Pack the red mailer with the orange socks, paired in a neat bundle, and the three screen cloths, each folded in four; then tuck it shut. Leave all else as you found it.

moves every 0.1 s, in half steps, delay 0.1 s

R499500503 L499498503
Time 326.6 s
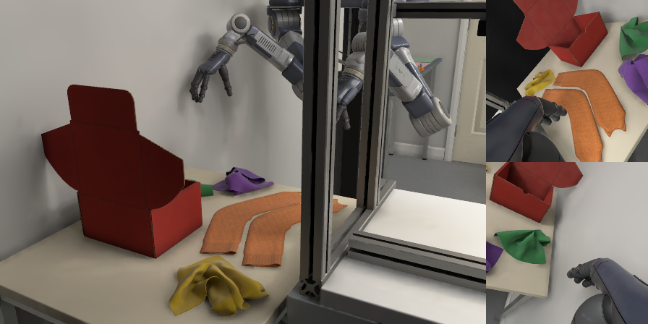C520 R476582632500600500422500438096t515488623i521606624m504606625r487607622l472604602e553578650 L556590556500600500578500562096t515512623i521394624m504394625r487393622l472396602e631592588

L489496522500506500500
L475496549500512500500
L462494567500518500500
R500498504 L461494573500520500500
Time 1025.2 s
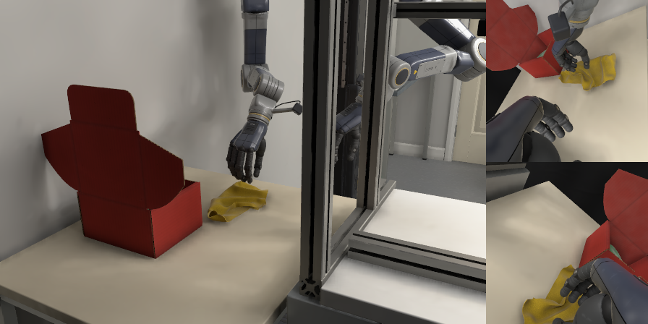C520 R504616546497600497450496413029t514525624i521569625m504569626r487570622l472572609e508572649 L558601537500600500598500520039t515480624i521426625m504426625r487425622l472424609e651550579

R505518509496492500500t501498500i500501500m500502500r500501500
R504522511496490500500
R504522511495490503500i500501500l500501500
R504522511495492503500t500499500
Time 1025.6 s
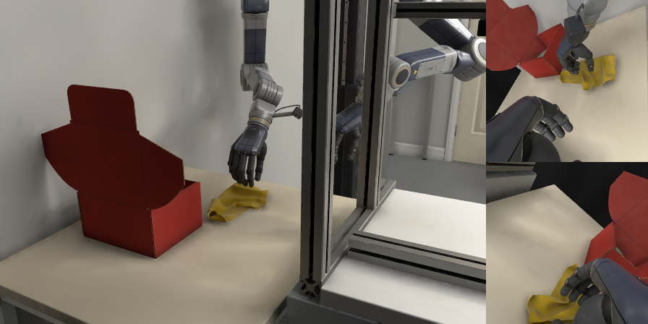C520 R505620547497600494455493411032t515523624i521570625m504571626r487571622l472573609e508571652 L558601537500600500598500520039t515480624i521426625m504426625r487425622l472424609e651550579

R504522511495492503500t500499500i500501500m500501500r501501500l500502500
R503522510495490503500i500501500
R504522511495490503500r500501500
R504516507
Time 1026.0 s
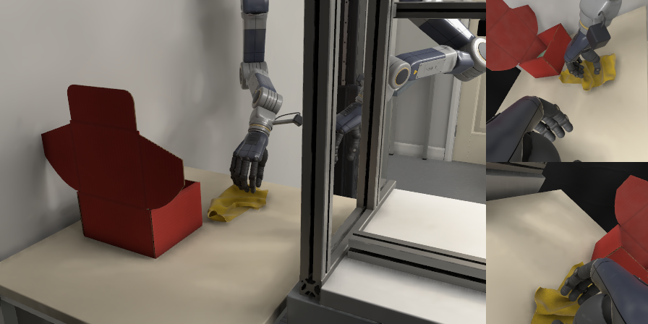C520 R506625549495599490462489408034t515522624i521571625m504572626r488572622l472575609e507571656 L558601537500600500598500520039t515480624i521426625m504426625r487425622l472424609e651550579

R502514503
R501512502
R499512503
R499512503
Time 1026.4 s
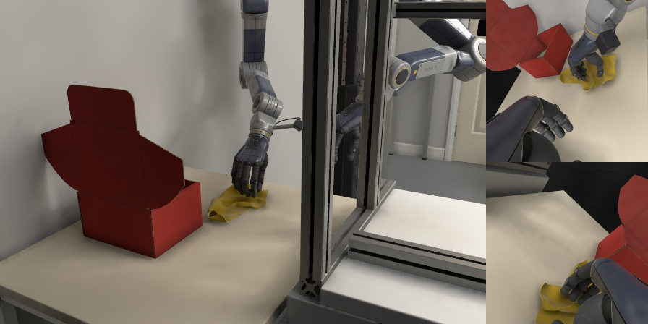C520 R506628550495599489463488408034t515522624i521572625m504572626r487572622l472575609e507570657 L558601537500600500598500520039t515480624i521426625m504426625r487425622l472424609e651551579

R499514503
R501512502
R501512502
R499510503
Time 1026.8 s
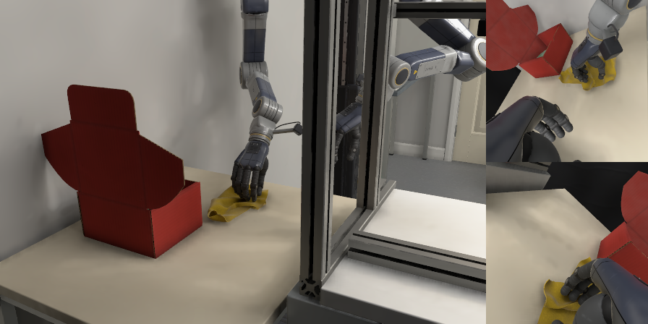C520 R506631550495599489463488408034t515522624i521572625m504572626r487572622l472575609e507570657 L558601537500600500598500520039t515480624i521426625m504426625r487425622l472424609e651550579

R498506501
R498506501
R499508503t500496500i500503500m500503500r500504500l500503500
R498508501502500499500t500495500
